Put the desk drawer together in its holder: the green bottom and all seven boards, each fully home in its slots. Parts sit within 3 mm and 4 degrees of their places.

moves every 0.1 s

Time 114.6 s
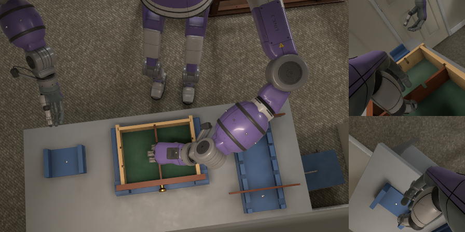C577 R397770304512520403488597519016t515531625i522562625m504562625r488563622e375701406 L493766279484599503599516502026t515473624i521432625m504433625r487432622e575700324

L536490492488479506500
L539493491487478506500e544485524
L538494490487479505500
L530496492491483504500
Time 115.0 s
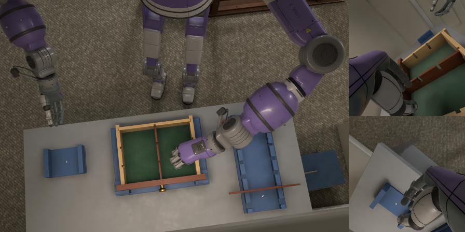C577 R397770304512520403488597519016t515531625i522562625m504562625r488563622e375701406 L510762274479595478592527529026t515474624i521433625m504433625r487432622e594693334

L523498494495488503500
L518498496497491502500e511494508
L517499496497491502500
L522499493497488502500
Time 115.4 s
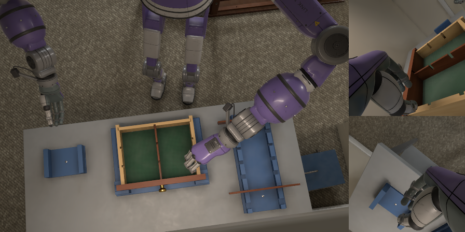C577 R397770304512521403488597519016t515531625i522562625m504562625r488563622e375701406 L518762272480593468585533541026t515474624i521433625m504433625r487432622e600692339

L535498489497483502500
L546498485497478502500
L550499484498477502500
L551501483499476502500
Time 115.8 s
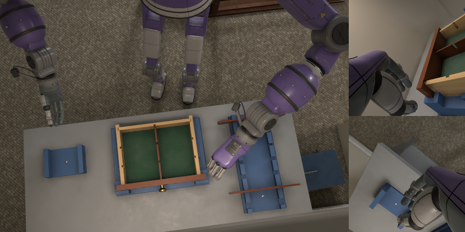C577 R397770304512520403488597519016t515531625i522562625m504562625r488563622e375701406 L537761266488591460568537563026t515474624i521433625m504433625r487432622e607702352

L549502483501476502500
L548503484504476502500
L545504484507477502500
L544505483510477503500
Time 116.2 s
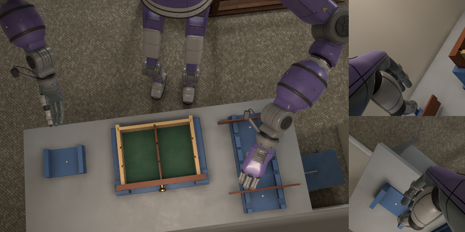C577 R397770304512520403488597519016t515531625i522562625m504562625r488563622e375701406 L556762260498592462544535583026t515474624i521433625m504433625r487432622e609705358

L541505484513478503500
L539507485515479503500
L536509486514480503500
L532512487513482503500
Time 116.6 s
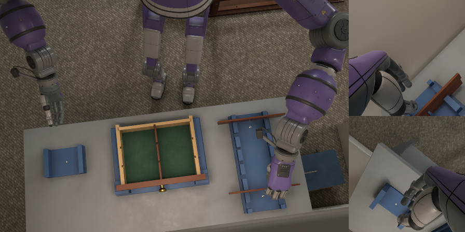C577 R397770304512520403488597519016t515531625i522562625m504562625r488563622e375701406 L576765254502599484508516598026t515474624i521433625m504433625r487432622e606705353

L523518491510486502500
L515523494508489501500
L509526496505492500500
L505524498503494500500
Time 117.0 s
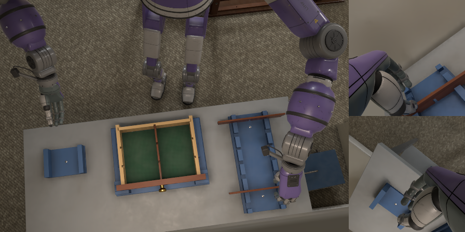C577 R397770304512521403488597519016t515531625i522562625m504562625r488563622e375701406 L584775251500600497490503599026t515474624i521433625m504433625r487432622e600709347

L502518499
L501510499501498500500
hold
L500501500
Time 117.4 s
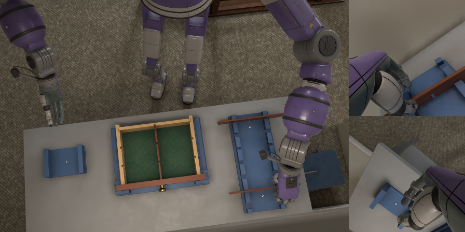C577 R397770304512520403488597519016t515531625i522562625m504562625r488563622e375701406 L585780251500600500486500599026t515474624i521433625m504433625r487432622e598711346

hold
hold
L500504500
L500509500
L500515500
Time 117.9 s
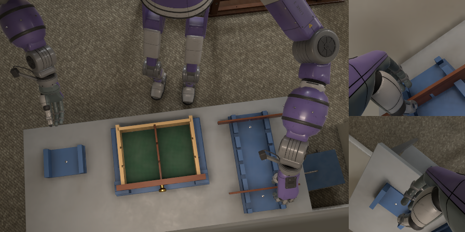C577 R397770304512520403488597519016t515531625i522562625m504562625r488563622e375701406 L585782251500600500486500599026t515474624i521433625m504433625r487432622e597712346

L500519500499500500500
L500517500
L500510500
L500505500
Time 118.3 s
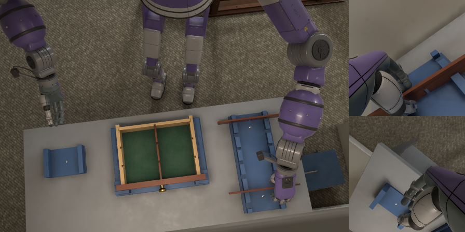C577 R397770304512520403488597519016t515531625i522562625m504562625r488563622e375701406 L585788251500600499486501599026t515474624i521433625m504433625r487432622e595715345

hold
hold
hold
Lt500495500i500505500m500505500r500505500
hold
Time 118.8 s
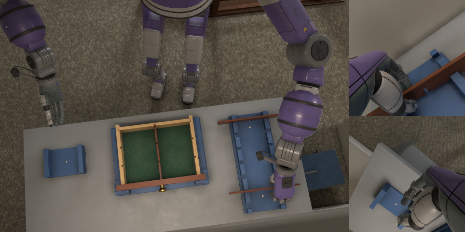C577 R397770304512520403488597519016t515531625i522562625m504562625r488563622e375701406 L585789251500600499486501599021t515471624i521435626m504435625r487434622e594715345

Lt500495500i500506500m500505500r500506500
Lt500496500i500506500m500505500r500506500
Lt500496500i500506500m500505500r500506500
Lt500496500i500506500m500505500r500506500
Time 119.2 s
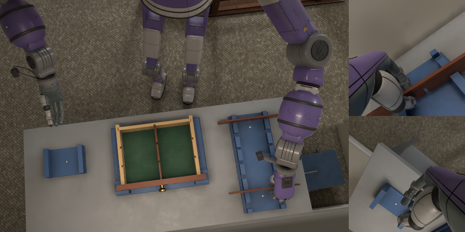C577 R397770304512520403488597519016t515531625i522562625m504562625r488563622e375701406 L585789251500600499486501599009t516466624i521443626m504442625r487442622e594715345

Lt499496500i500506500m500505500r500506500
Lt499496500i500506500m500505500r500506500
Lt500499500i500503500m500505500
Lt501494498i500504498m500501499r501502499
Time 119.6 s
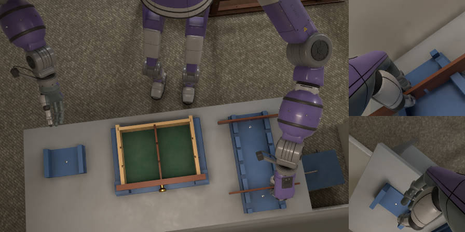C577 R397770304512520403488597519016t515531625i522562625m504562625r488563622e375701406 L585789251500600499486501599003t515465625i521447626m504447626r487447622e594715345

Lt502485495i500508496m500502498r501503499
Lt502476490i499511494m500503497r501503499
Lt502475490m500504498
Lt502475490i499514494m501505498r500504498
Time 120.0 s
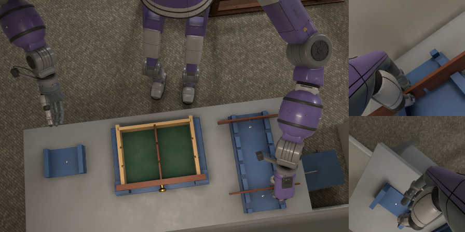C577 R397770304512520403488597519016t515531625i522562625m504562625r488563622e375701406 L585789251500600499486501599001t515463624i521447626m504447625r488447622e594715345

Li499515494m501506498
hold
hold
Lt504477491i500511496
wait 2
Lt503477491i499512495
hold
Lt502477490
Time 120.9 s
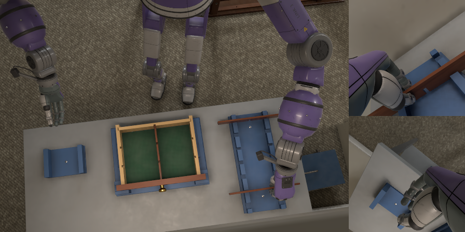C577 R397770304512520403488597519016t515531625i522562625m504562625r488563622e375701406 L585789251500600499487501599001t516462624i522447626m504447625r487447622e594715345

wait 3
L500497500
L500493500
L500485500
L500476500e511486502
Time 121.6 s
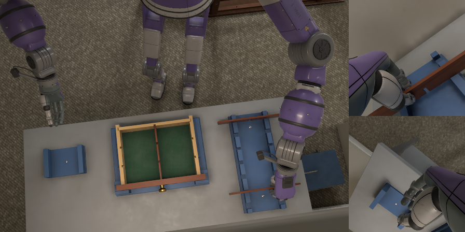C577 R397770304512520403488597519016t515531625i522562625m504562625r488563622e375701406 L585786251500600499487501599001t516462624i522447626m504447625r487447622e596714346

L501465500
L501459500t502478491
L500457500
L500459500t501478491i499509497
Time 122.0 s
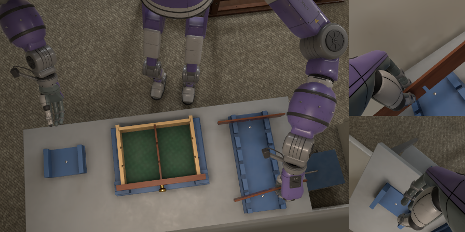C577 R397770304512520403488597519016t515531625i522562625m504562625r488563622e375701406 L585769251500600498486502599000t517461624i522445627m504447625r487449621e602706347

L500466500t500478491
L499478500t499478490
L500490500t498479491i498511496r500502499
L500497500
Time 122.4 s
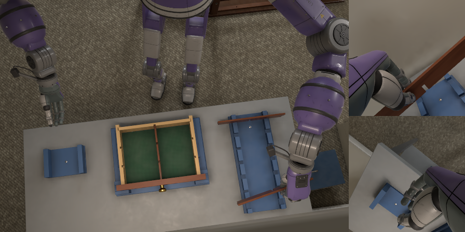C577 R397770304512520403488597519016t515531625i522562625m504562625r488563622e375701406 L585759251500600499486501599000t517460624i522444627m504447625r487449621e604702348

hold
hold
L495500502497501500500
L487501504492501499500
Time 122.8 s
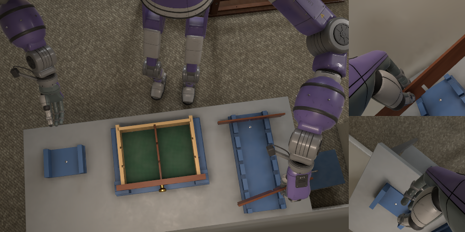C577 R397770304512520403488597519016t515531625i522562625m504562625r488563622e375701406 L584759251500600497487503599000t516460624i521444627m504447625r487449621e604702348

L477501508486502498500
L467501512481502498500
L458502515477503498500
L452502515476504498500
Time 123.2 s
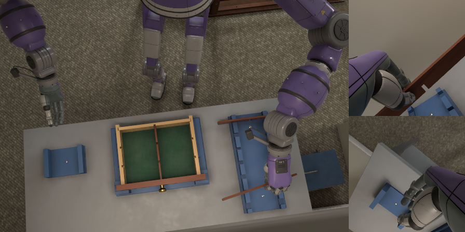C577 R397770304512520403488597519016t515531625i522562625m504562625r488563622e375701406 L570759255504595470491530595000t516460624i521444627m504447625r487449621e607707355

L450500515479504498500e491527509
L449500515482503499500e486528505
L449499514487503500500e481528501
L448500514491503500500e477528497
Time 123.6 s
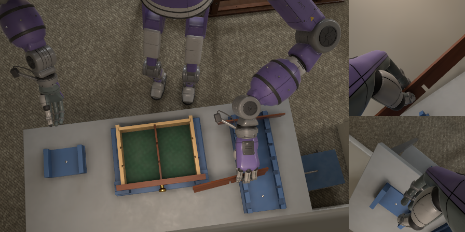C577 R397770304512520403488597519016t515531625i522562625m504562625r488563622e375701406 L548758261503584446496554584000t516460624i521444627m504447625r487449621e601719358

L449501513495503499500e475526494
L448503514498503499500e472524492
L448502513500503500500e470520490
L447505512503503500500e467518488
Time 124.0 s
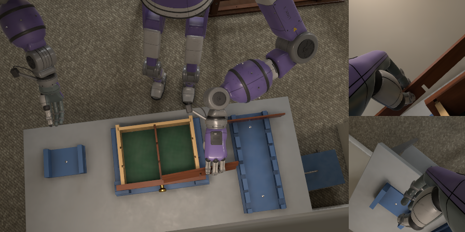C577 R397770304512520403488597519016t515531625i522562625m504562625r488563622e375701406 L525759266501581442500558581000t516460624i521444627m504447625r487449621e589729355

L450506511508503499500
L451507511511503499500
L453506511512503499500
L460505509511503499500e469504485
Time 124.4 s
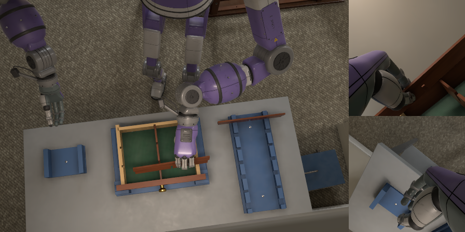C577 R397770304512521403488597519016t515531625i522562625m504562625r488563622e375701406 L503762271500589454504546589000t516460624i521444627m504447625r487449621e573735348

L472503506509503500500
L483502503506502500500
L493501501
L498500501
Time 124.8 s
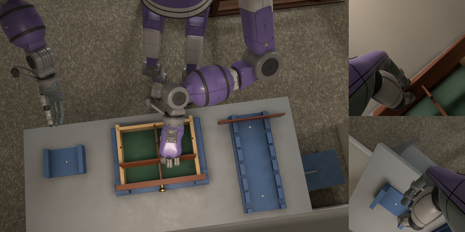C577 R397770304512520403488597519016t515531625i522562625m504562625r488563622e375701406 L495763273499593463507537592000t516460624i521444627m504447625r487449621e566736345

hold
hold
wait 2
L500502500499500500500
L501505500497500500500
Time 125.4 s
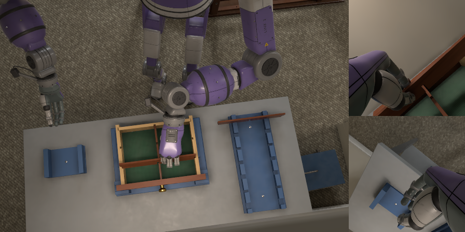C577 R397770304512520403488597519016t515531625i522562625m504562625r488563622e375701406 L495764273499592462507538592000t516460624i521444627m504447625r487449621e566736345

L500505500
L500504499
L501504500
L502504501
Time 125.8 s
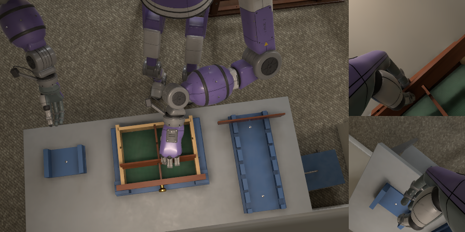C577 R397770304512520403488597519016t515531625i522562625m504562625r488563622e375701406 L495766273499592460507540591000t516460624i521444627m504447625r487449621e567737346

L502503500
L501504500
L500504500500500499500
hold
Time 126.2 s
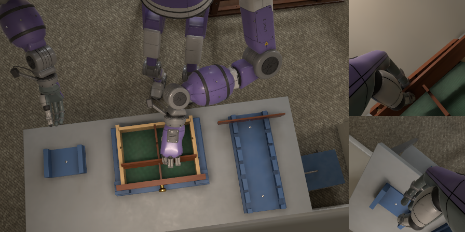C577 R397770304512520403488597519016t515531625i522562625m504562625r488563622e375701406 L495767273500592460508540591000t516460624i521444627m504447625r487449621e567737347

L499501500
L499501500500500499500
L499501500
hold
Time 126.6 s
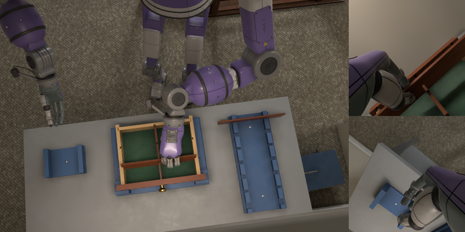C577 R397770304512520403488597519016t515531625i522562625m504562625r488563622e375701406 L495768273501592460508540591000t516460624i521444627m504447625r487449621e566737346

L499501500500500499500
L500501500
L500501500500500499500
L500502500500500499500
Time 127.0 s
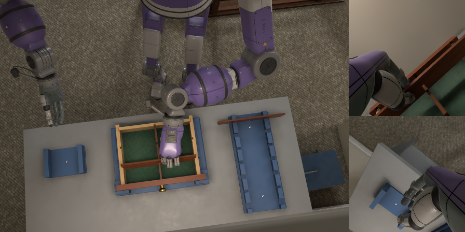C577 R397770304512520403488597519016t515531625i522562625m504562625r488563622e375701406 L495768273502592460509540591000t516460624i521444627m504447625r487449621e566737346

hold
hold
hold
L500502500501500500500
L500505500
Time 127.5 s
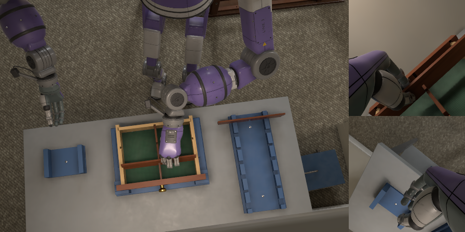C577 R397770304512520403488597519016t515531625i522562625m504562625r488563622e375701406 L495769273503592461509539592000t516460624i521444627m504447625r487449621e565737346

L500505500501500500500
L500503501
L500502501
L500502501
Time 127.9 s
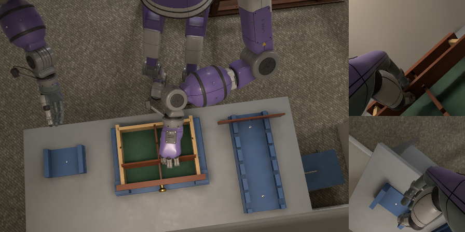C577 R397770304512520403488597519016t515531625i522562625m504562625r488563622e375701406 L495771273503592462509538592000t516460624i521444627m504447625r487449621e565738347

L500501501502500500500
L500501501504500501500
L500500500506500501500
L500501499508500501500
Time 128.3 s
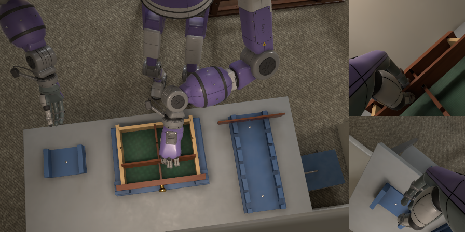C577 R397770304512520403488597519016t515531625i522562625m504562625r488563622e375701406 L495771274502594467509533594000t516460624i521443627m504446625r487449621e565737346

L500501498509500501500e498493491
L500500498508500500500
L500500498505500499500
L500500498503500499500
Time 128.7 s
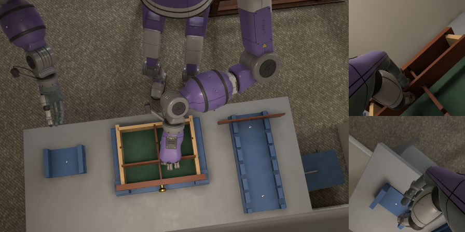C577 R397770304512520403488597519016t515531625i522562625m504562625r488563622e375701406 L495772273502597477508522597000t516460624i521443627m504446625r487449621e564735343

L500500498
L500501499
L500501500
L500501500501500500500
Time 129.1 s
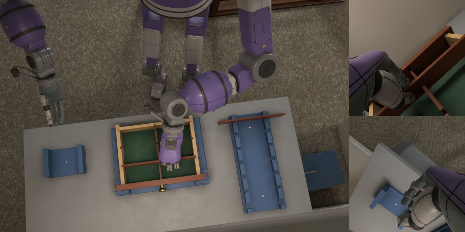C577 R397770304512520403488597519016t515531625i522562625m504562625r488563622e375701406 L495772273502598478509521597000t516460624i521443627m504446625r487449621e564735343

L500501501502500501500
L500500501503500501500
L500500500503500500500
L499500499503500500500
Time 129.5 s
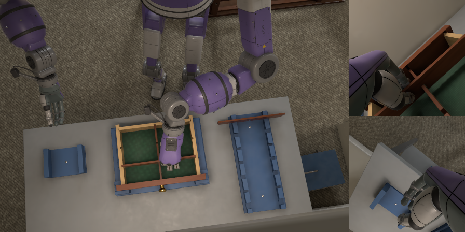C577 R397770304512520403488597519016t515531625i522562625m504562625r488563622e375701406 L495772273501598482509518598000t516460624i521443627m504446625r487449621e563734342

L500501499503500501500
L502501499503500501500
L502501499502500501500
L500501499501500502500
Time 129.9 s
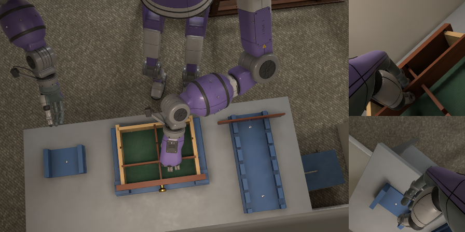C577 R397770304512520403488597519016t515531625i522562625m504562625r488563622e375701406 L495773273500599486508514599000t516460624i521443627m504446625r487449621e563734342

hold
hold
L500502500
L500504500
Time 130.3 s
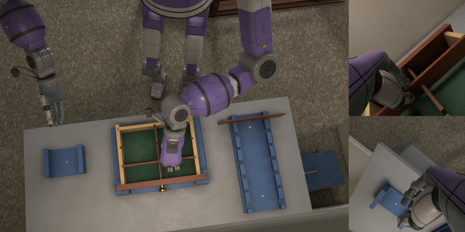C577 R397770304512520403488597519016t515531625i522562625m504562625r488563622e375701406 L495773273499599487508514599000t516460624i521443627m504446625r487449621e563734342

L500506501
L500507501499500500500
L500507501
L500506501
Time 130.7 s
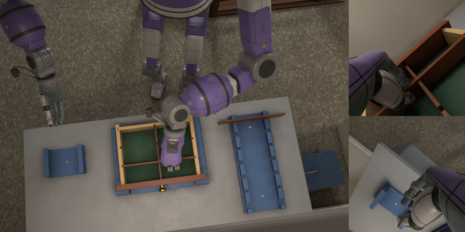C577 R397770304512520403488597519016t515531625i522562625m504562625r488563622e375701406 L495776273499599486508514599000t516460624i521443627m504446625r487449621e563735343

L500504501
hold
L500501500
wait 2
Lt501490496i500506498m500503498r500501500
L500500500t500501500i500501500m500501500r500501500
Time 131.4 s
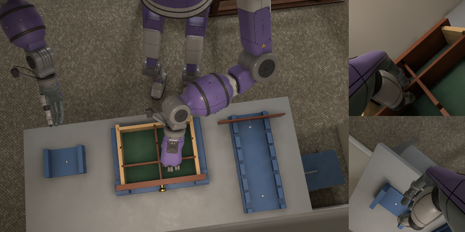C577 R397770304512520403488597519016t515531625i522562625m504562625r488563622e375701406 L495777273499599486508514599001t517460624i522443627m504446625r486449622e563735343

Li500499500m500499500r500499500
Lt499501500i500499500m500498500r500498500
Lt500501500i500498500m500498500r500497500
Lt500502500i500497500m500497500r500497500
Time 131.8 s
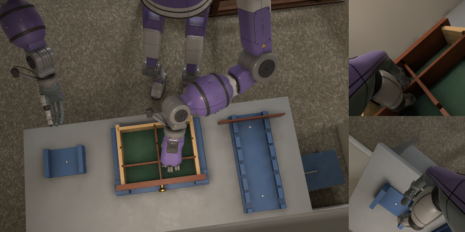C577 R397770304512520403488597519016t515531625i522562625m504562625r488563622e375701406 L495777274499599486508514599005t517462624i522440627m504444626r486446622e563735343

L500498500t499509500i499489499m500492500r500489500
L500494500t499511500i499488499m500490499r501491499
L503486501499499500500i500494499m500492500r501491500
L507479504497499501500i500500499r501494500
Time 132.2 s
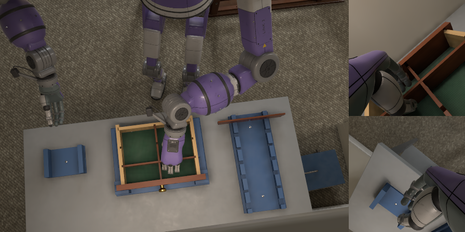C577 R397770304512520403488597519016t515531625i522562625m504562625r488563622e375701406 L496773274499599484507516598026t516473624i521430626m504433625r487435621e564735343

L516475509494499502500
L526476513492498503500e533496512
L536482518489497504500i500501500e543496521
L542489522488496504500t499500501e547495530
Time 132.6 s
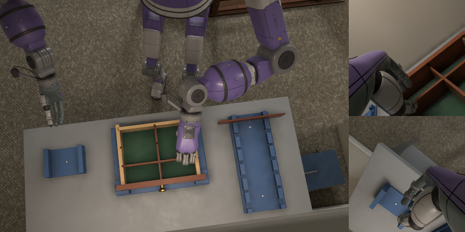C577 R397770304512520403488597519016t515531625i522562625m504562625r488563622e375701406 L508764280495595470503530595026t516474624i521432626m504433625r488433621e578734349

L545493524490496503500
L546494523492497501500
L547497523495497499500
L545498522498496498500
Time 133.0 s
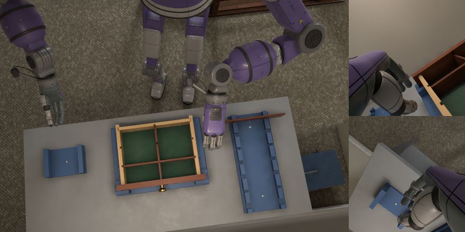C577 R397770304512520403488597519016t515531625i522562625m504562625r488563622e375701406 L528761290496592460498540592026t515473625i521433626m504433625r488433621e597728363

L547499523501496498500e538466521
L547500522504496497500e536459517
L547502522506496497500e531455515
L546504521508496498500
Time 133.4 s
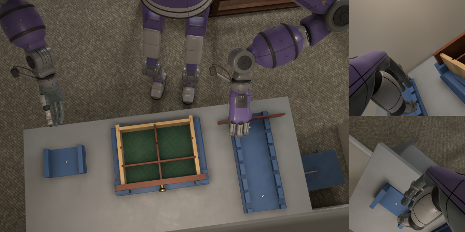C577 R397770304512520403488597519016t515531625i522562625m504562625r488563622e375701406 L549761300501594466494534594026t515473625i521433626m504433625r488433621e612710372

L545507520512497498500
L545507519514497499500
L542509518515497501500
L539513516516496501500
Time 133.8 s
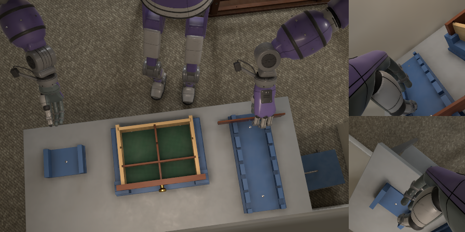C577 R397770304512520403488597519016t515531625i522562625m504562625r488563622e375701406 L568765310502599486490514598026t515473625i521433626m504433625r488433621e620685375

L529519511513497501500
L519523507509498501500
L511526505506499501500
L505526503504500501500
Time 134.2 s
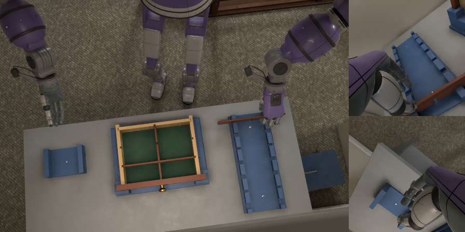C577 R397770304512520403488597519016t515531625i522562625m504562625r488563622e375701406 L576776313500600499487501599026t515473625i521433626m504433625r488433621e621682375

L502519501
L501511500
L500505500500499500500
L500502500
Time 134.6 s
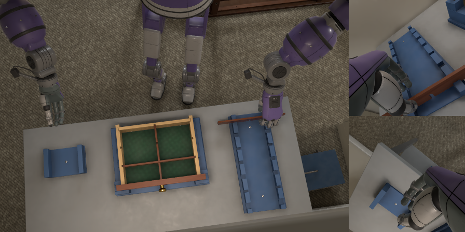C577 R397770304512520403488597519016t515531625i522562625m504562625r488563622e375701406 L576780314500600500486500599026t515473625i521433626m504433625r488433621e620687376

hold
hold
L500504500
L500508500
L500514500
